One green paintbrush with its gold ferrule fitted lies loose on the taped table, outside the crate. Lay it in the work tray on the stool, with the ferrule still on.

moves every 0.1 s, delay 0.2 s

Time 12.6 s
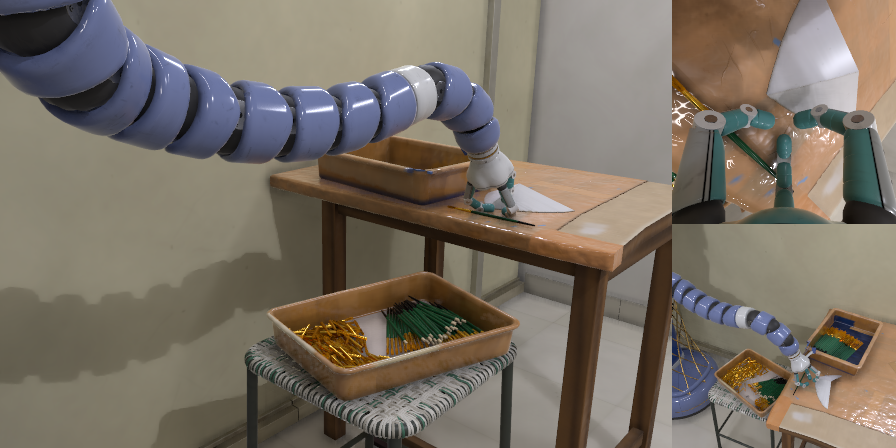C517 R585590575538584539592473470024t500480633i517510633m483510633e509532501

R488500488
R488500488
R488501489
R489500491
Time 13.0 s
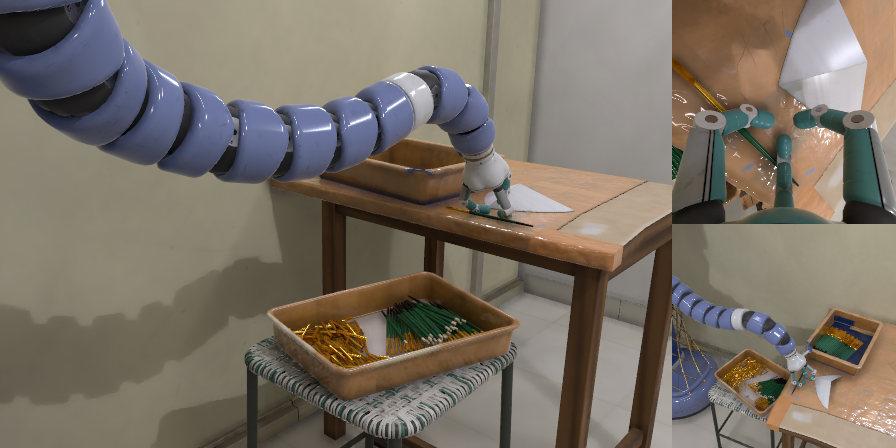C517 R582590571538584539591473470024t500480633i517510633m483510633e508536497

R492500494
R495500495
R496500496
hold
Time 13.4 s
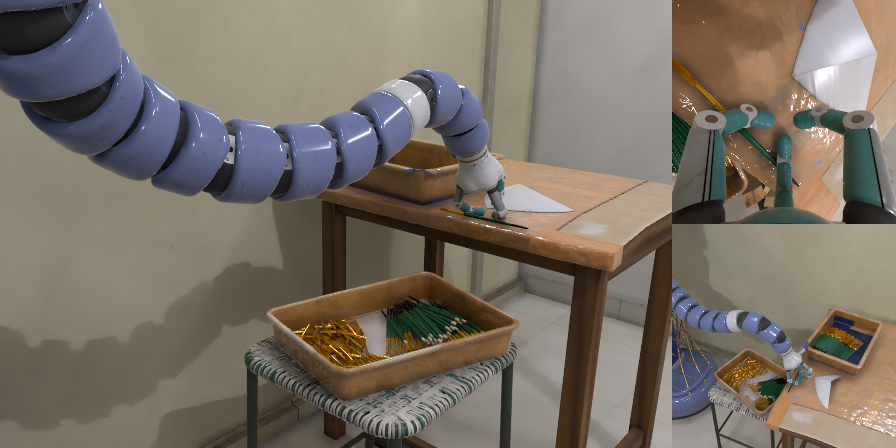C517 R579590568538584539591473470024t500480633i517510633m483510633e508540491

hold
R499500500
hold
hold
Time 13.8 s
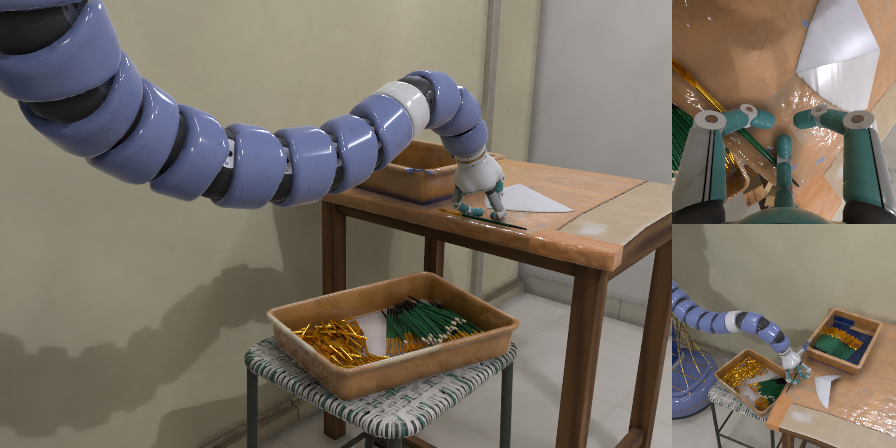C517 R578590567538584539591473470024t500480633i517510633m483510633e508541490

R500499501500500499500
R501498502t500499500
R501494502
R500490501
R497486497497500502500t500501500
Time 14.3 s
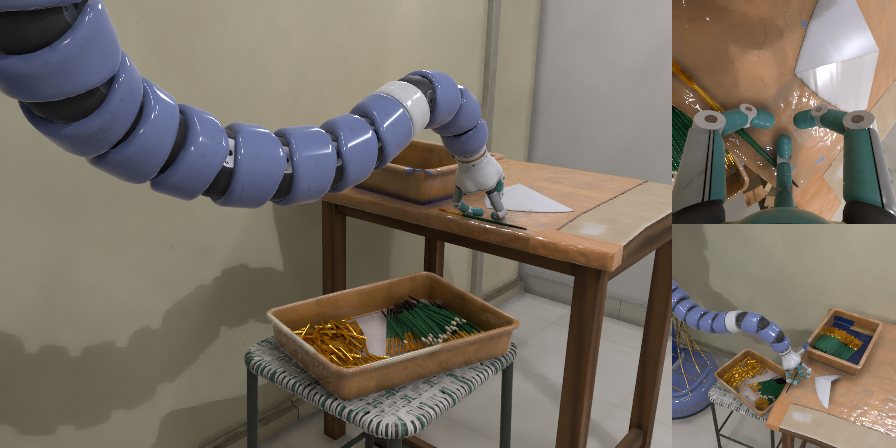C517 R578590568538584539591473470024t500480633i517510633m483510633e508541490

R493487494493500506500
R490491491489500511500
R489495490486500514500e508464530
R489499489484500515500e512463534
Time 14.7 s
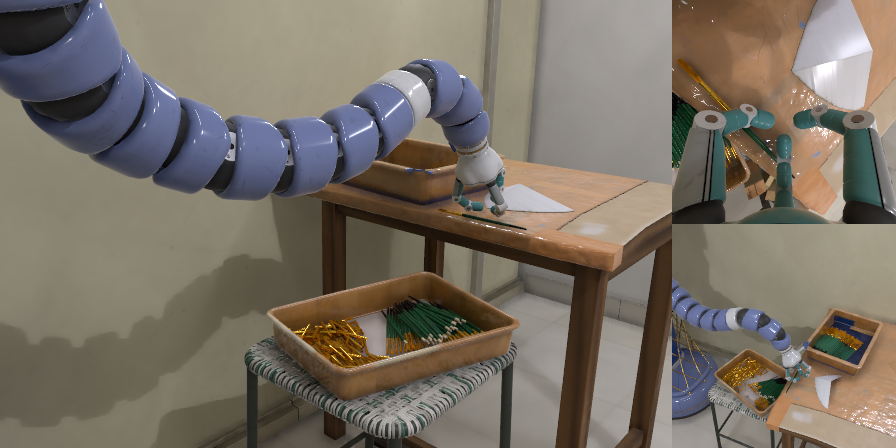C517 R577586566533588534593476471024t500480633i517510633m483510633e509535494

R490501489484500515500e515460536
R490500492485500515500e516455533
R491501493486501514500e519453530
R493500494488500511500e519453526
